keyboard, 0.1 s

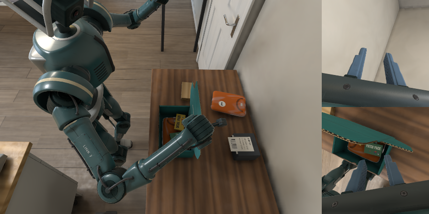R 137 669 316, 9 93 35, 52 25 -82, 34. L 114 308 788, 50 -65 -57, -83 -18 -53, 34. Base. Camera 959, 1 83 55, 100 -1 0

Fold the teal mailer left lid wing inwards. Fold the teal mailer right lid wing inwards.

R> d4 f1 s7 k1 q6 l2 L> d12 r4 w6 k5 j3
